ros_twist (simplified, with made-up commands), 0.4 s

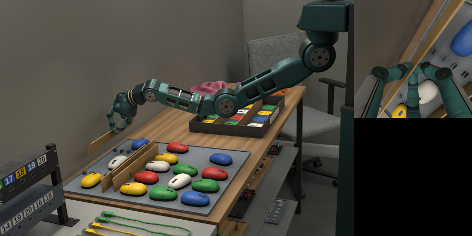R 684 415 112, 46 18 -87, -81 -31 -50, 0, tips 0 -10 153, 6 4 151, -6 3 152. Base. Camera -669 1366 701, 69 -65 -32, -70 -71 -7

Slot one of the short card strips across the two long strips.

twist: {linear: {x: -0.004, y: -0.049, z: 0.025}, angular: {x: 0.02, y: 0.06, z: -0.13}}
gripper: {position: 0.018}
thumb: {thumb_x: 0.000, thumb_y: -0.001, thumb_z: -0.003}
index: {index_x: 0.000, index_y: -0.003, index_z: 0.000}
middle: {middle_x: 0.000, middle_y: 0.000, middle_z: 0.000}
cmd_vel: {linear: {x: 0.000, y: 0.000}, angular: {z: 0.000}}
